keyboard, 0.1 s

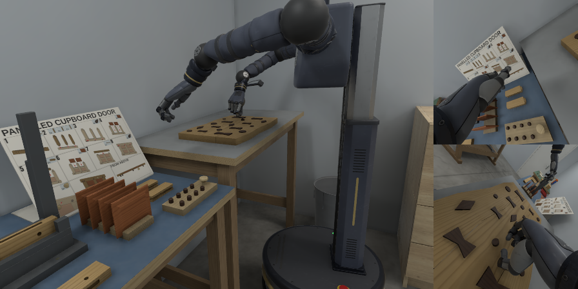R 101 249 1383, -8 100 3, -30 0 -95, 11, tips 17 28 107, 17 65 108, 7 43 74, -10 41 66, -21 39 60. L -122 160 864, 0 100 0, 95 0 -30, 0, tips 64 -96 80, 23 -81 105, 5 -84 111, -13 -78 106, -32 -69 91. Base. Camera 1133, -1 27 96, 100 5 0

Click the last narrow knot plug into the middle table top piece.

R> d3 s1 i1 q1 j4
